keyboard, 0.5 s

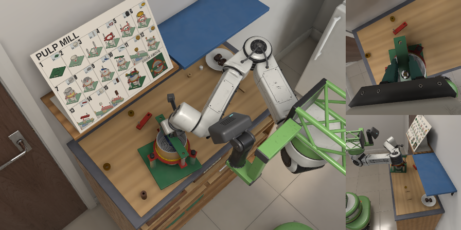R -16 1137 651, -26 91 33, 87 7 50, 31. Base. Camera 1359, 0 85 53, 100 0 0

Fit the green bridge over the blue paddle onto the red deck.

> f13 x31
